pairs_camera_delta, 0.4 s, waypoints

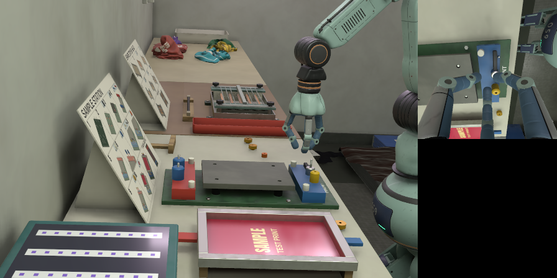R 254 18 1466, -4 95 30, 86 18 -48, 25, tips 0 -21 146, 18 10 145, -18 10 146. Base. Camera 561, 5 -95 -30

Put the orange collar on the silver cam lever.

position x=-47 y=-20 z=+135 rotation rx=-0.8 ry=+21.1 rz=+6.8 grip=+1 thumb thumb_x=+0 thumb_y=-1 thumb_z=+1 index index_x=+1 index_y=+0 index_z=+1 middle middle_x=-1 middle_y=+1 middle_z=+1 | base forward=+0 left=+0 turn_left=+0.0
